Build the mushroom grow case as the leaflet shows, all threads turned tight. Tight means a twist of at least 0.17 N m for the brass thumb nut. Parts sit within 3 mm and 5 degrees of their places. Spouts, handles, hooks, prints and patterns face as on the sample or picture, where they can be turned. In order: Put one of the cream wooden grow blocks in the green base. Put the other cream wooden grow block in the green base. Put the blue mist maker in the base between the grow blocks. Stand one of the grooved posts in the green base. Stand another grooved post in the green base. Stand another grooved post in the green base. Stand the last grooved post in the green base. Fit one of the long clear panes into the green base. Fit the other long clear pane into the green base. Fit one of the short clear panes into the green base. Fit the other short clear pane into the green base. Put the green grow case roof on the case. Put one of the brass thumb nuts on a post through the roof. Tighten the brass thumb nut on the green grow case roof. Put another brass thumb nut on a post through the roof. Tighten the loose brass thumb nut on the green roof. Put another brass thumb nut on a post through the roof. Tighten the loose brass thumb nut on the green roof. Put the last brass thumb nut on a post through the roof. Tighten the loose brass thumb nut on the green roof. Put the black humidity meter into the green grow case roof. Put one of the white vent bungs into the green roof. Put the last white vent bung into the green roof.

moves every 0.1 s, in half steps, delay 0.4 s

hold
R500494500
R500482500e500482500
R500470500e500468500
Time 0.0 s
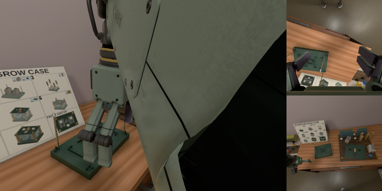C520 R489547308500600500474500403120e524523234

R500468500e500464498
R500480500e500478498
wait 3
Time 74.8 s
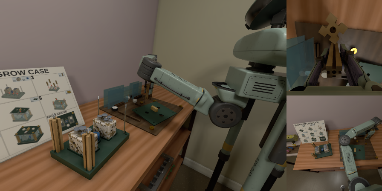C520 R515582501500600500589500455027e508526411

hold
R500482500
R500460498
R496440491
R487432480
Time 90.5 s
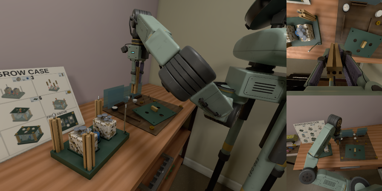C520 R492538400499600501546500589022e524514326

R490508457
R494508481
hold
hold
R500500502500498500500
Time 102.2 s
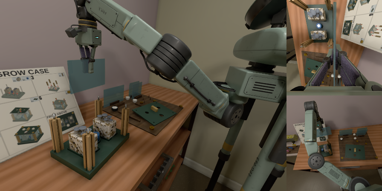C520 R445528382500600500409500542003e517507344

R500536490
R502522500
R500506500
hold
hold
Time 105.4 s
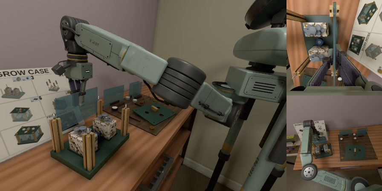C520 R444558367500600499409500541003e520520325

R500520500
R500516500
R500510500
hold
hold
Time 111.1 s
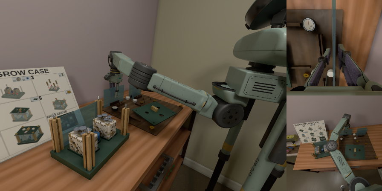C520 R458582462500600500416500555019e500529382

hold
hold
hold
hold
R500482500
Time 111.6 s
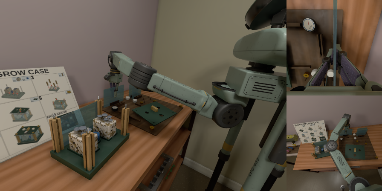C520 R458582462500600500416500555003e500529382

R500460500
R502432498
R502414491
R505404474e513462493
R507408457
R509414439500498498500
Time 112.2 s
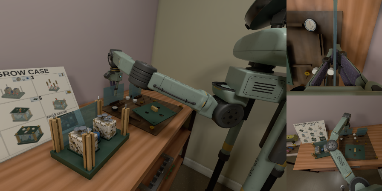C520 R458578462500600501416500555003e501527383

R513420428
R513430419500498498500
R514438413498496500500
R515450409498496500500
R516456404500496498500
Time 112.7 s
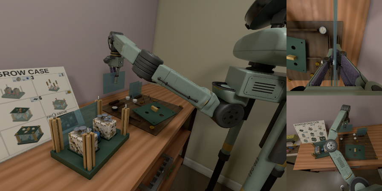C520 R459554453500600501416500554003e504517378

R514462398500494498500
R516470398500492498500
R516476398500494498500
R515482394500494498500e534500421
R515486394500494498500e536506422
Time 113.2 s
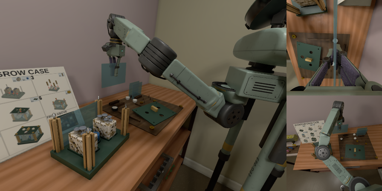C520 R463538430500600501414499552003e511508359

R516492396498494498500e539506428
R517496394498494498500e544508429
R517496392500494498500
R517498390
R515500394500496500500
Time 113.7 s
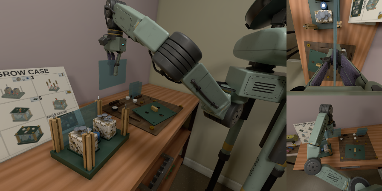C520 R468532402500600501412500547003e521507337

R515506394
R515514400e539528446
R514528415e532534452
R509538437
R504538464e525512476
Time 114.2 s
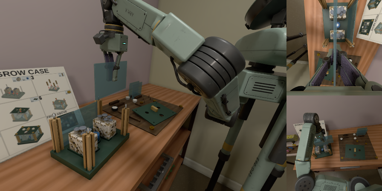C520 R473531370500600501409500542003e537511315

R501534487
R502520500
hold
R500500500500498500500
R500498500
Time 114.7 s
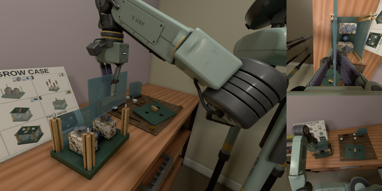C520 R476540353500600501409500542003e544517306

hold
hold
R500504500
R500508500
R500510500
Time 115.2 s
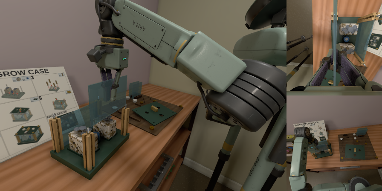C520 R476541353500600500409500541003e544517306

R500510500
R500510500500500502500
R500510500
R500510500
R500510500
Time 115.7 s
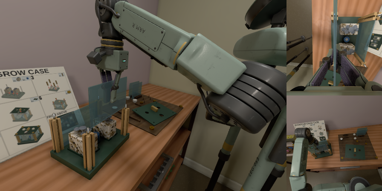C520 R476543353500600500409500541003e544518305

R500510500
R500510500
R500510498
R500508498
R500504500
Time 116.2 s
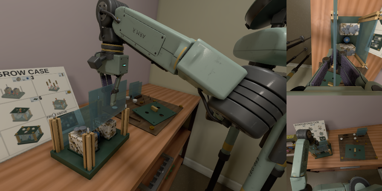C520 R476546353500600501409499541003e545519304

hold
hold
R500518500
R500538500
R500552500
R500558500
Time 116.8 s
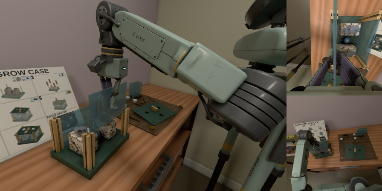C520 R476548353500600501409499541003e545520304

R500562500
R500558500e515500493
R500560500e517498492
R502552500
R500542500
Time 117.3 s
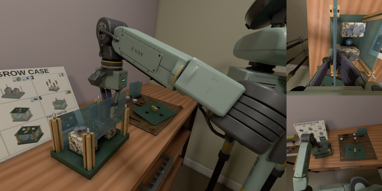C520 R476559353500600500409499541003e546525301

R500530500
R500520500
R500516500
R500510500
hold
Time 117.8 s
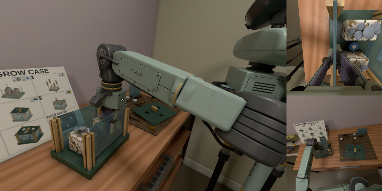C520 R476574353500600501409500541003e548529299

hold
R502500500500500500510
R500500500500500500507
hold
hold
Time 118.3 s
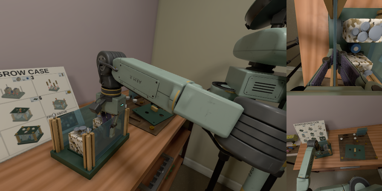C520 R476577353500600501409499541003e548530299

hold
hold
R500480500
R500456500
R502428500
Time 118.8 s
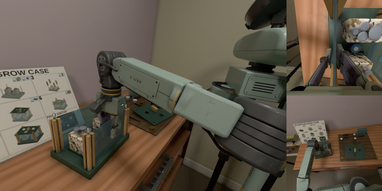C520 R476577353500600501409499541013e548530299

R500408500
R500404502
R500410508
R503426530e479472525
R508444556e467482528
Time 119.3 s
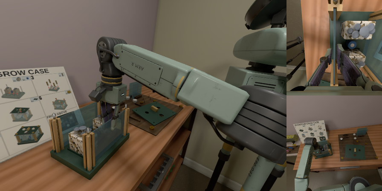C520 R476565353499600501409499541013e548526300

R510464582e456490534
R512478602500502500500e452488541
R514490610e453482547
R515498613500502500500e456476551
R514504612500502500500e457478555
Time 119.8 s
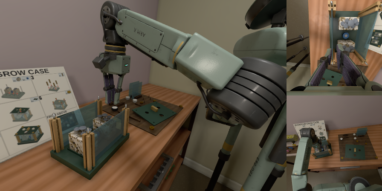C520 R477545361499600501409499541013e544516306

R514506610500502500500e456480559
R514504610502504500500e453486564
R513504612502504500500e439508569
R514506612502504500500e440512573
R514506612502504500500e454498578
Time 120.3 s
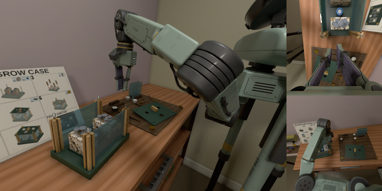C520 R481544391499600500410500543013e532511319

R514506612500504500500e463488584
R514506612500504500500e464494588
R513506612502506502500e457516592
R514506612502506502500e462520597
R514506610500504500500e477508599
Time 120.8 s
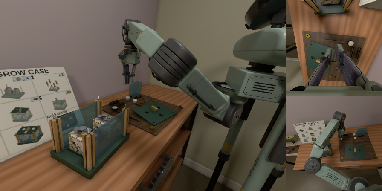C520 R485545424500600500411500546013e515509344

R514506608500504500500e487500599
R514506612
R512506610502502502500
R512506610502504502500
R512508610
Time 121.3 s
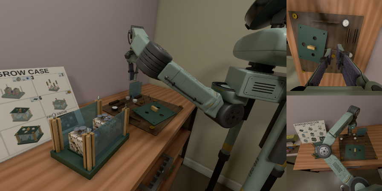C520 R488547452501600499413501550013e508511365

R514514612
R512522608
R511534596
R508544580500502502500
R503544549
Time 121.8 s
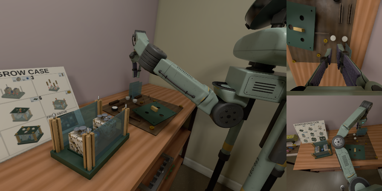C520 R492549485501600499415501552013e510513401

R500536520502500502500
R497520505
hold
hold
R500500500
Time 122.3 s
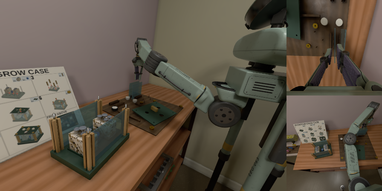C520 R494559503500600499415501553013e514519418

R500502500
R500518500
R500534498
R500548498
R500552498
R500546500
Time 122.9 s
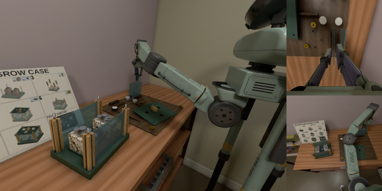C520 R494561503500600500415500553013e514520417

R500532500
R500516500
hold
hold
hold
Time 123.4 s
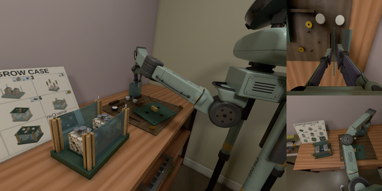C520 R494573503500600500415500553013e510524415

R500500500500500500487
hold
hold
hold
hold
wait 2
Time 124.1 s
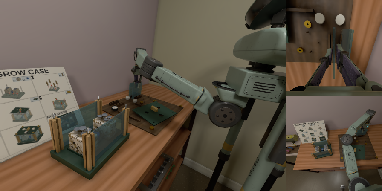C520 R494574503500600500415500553007e510525415

hold
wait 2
R500480500
R500458500
R501430496
R499412488
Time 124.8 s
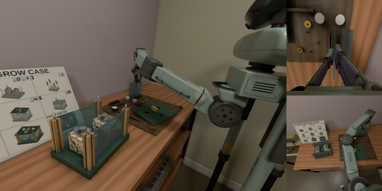C520 R494574503500600500415500553003e510525415

R499408469
R497410448500502500500
R494422428500504500500
R493432413500508498500e486470427
R491444406500512498500
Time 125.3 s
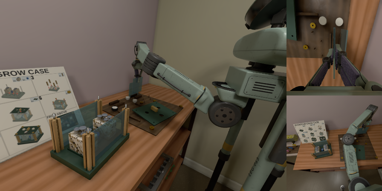C520 R494558501500600500415500553003e513517414

R492454401498516498500
R492462399498518500500
R494464397500522500500
R491470395500526498500
R489474396498530498500
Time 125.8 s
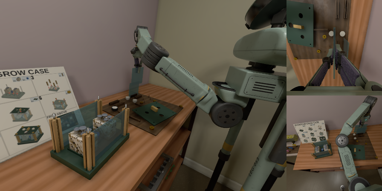C520 R492540482500600501418499558003e511510398

R487476394498534498500e498510416
R484478393498538498500e498516418
R480480392498538498500e507512419
R476482391498538498500e520500416
R475486395500538498500e529492420
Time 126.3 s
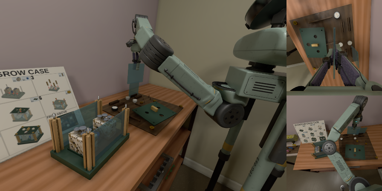C520 R491531454500600501433499574003e510506373

R473488395500538500500e534488423
R469490396498536500500e537490428
R469492398498536500500e537490436
R465494397500538500500e538492440
R461496398500536500500e538494449
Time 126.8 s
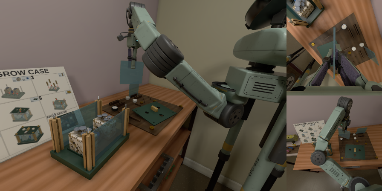C520 R485526423500600501466499594003e516507346

R459498400498536500500e534496458
R457500399498538500500e531498462
R455502399500536500500e526498468
R454504402500532500500e521500475
R454504404498526500500e516500482
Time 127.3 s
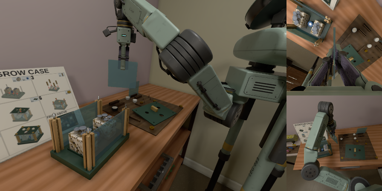C520 R476524395501600501499499600003e526505331

R452506402498524502500e513502485
R452506402498522502500e508502490
R454506402498518500500e501502496
R455506408498512500500e496502501
R456510411500510502500e491506504
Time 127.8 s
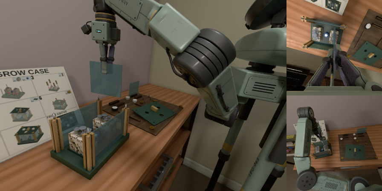C520 R465525370501600501526499597003e531505325

R464520428e490512500
R475528450498502500500
R487532476
R495532495
R500520500
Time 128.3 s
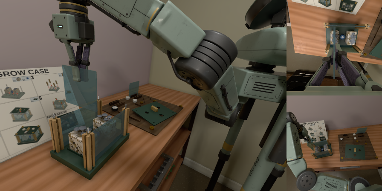C520 R453527344501600501540499592003e530506324

hold
hold
hold
hold
R500504502
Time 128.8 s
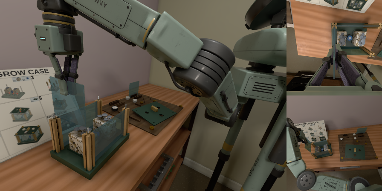C520 R450534337501600500541500591003e530510322

R500508500
R500510500
R500508500500500502500
R500508500
R500508500
R500510500
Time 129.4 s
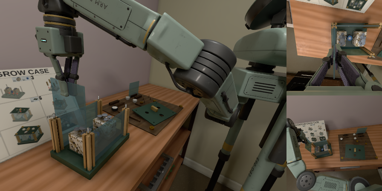C520 R450535337501600500541500591003e530510321

R500510500
R500510500
R500508500
R500508500
R500508500
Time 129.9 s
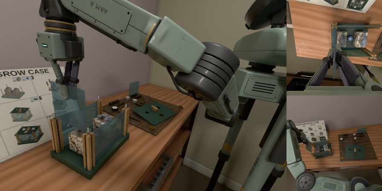C520 R450537337500600500541500591003e531512320

R500506500
hold
hold
hold
R500518500
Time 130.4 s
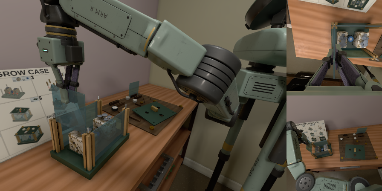C520 R450540337500600500541500591003e531513318

R500538500
R502552500502502500500
R500558500
R500562500
R500562500
R500560500
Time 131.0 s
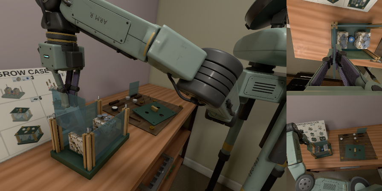C520 R450544337500600500541500591003e532514317

R500556500
R500542500
R502528500
R500520500
R500516500
